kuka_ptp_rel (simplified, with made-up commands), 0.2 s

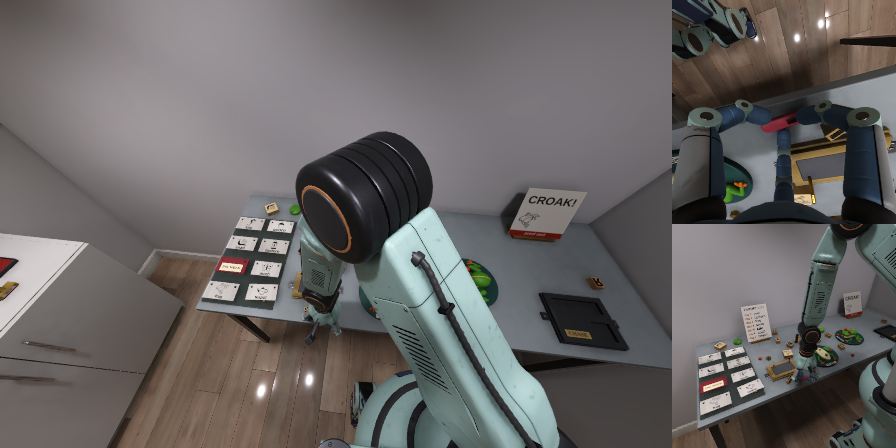R joints -48 43 130 -25 6 29, 234 272 16, 0 0 -100, 73 69 0, 33, tips 0 -24 133, 21 12 133, -23 13 147. Torso joints 324. Base. Camera 42 218 768, 61 7 -79, 11 -99 0

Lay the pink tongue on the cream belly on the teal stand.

PTP_REL {A1 -0.03, A2 -0.01, A3 0.10, A4 -0.35, A5 -0.08, A6 0.38}
GRIP(33.3)
